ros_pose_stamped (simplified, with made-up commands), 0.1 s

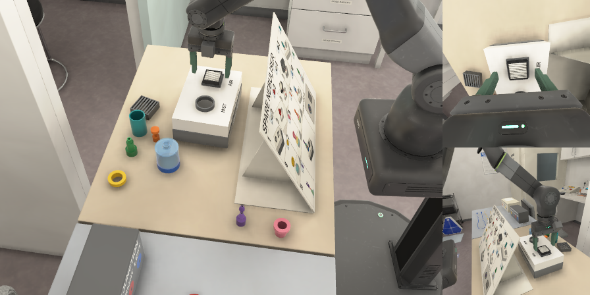R 558 -207 926, 0 0 -100, -99 17 0, 80. Base. Camera 511 755 1737, 1 -65 -76, -100 -3 1
pose: {position: {x: 0.5580, y: -0.2072, z: 0.9261}, orientation: {x: -0.646, y: 0.764, z: -0.002, w: 0.002}}
gripper: {position: 0.0801}
base: {forward: 0.0000, left: 0.0000, turn_left: 0.000}

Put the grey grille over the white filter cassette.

pose: {position: {x: 0.5923, y: -0.2008, z: 0.9436}, orientation: {x: -0.628, y: 0.778, z: -0.001, w: 0.001}}
base: {forward: -0.0002, left: 0.0000, turn_left: 0.000}
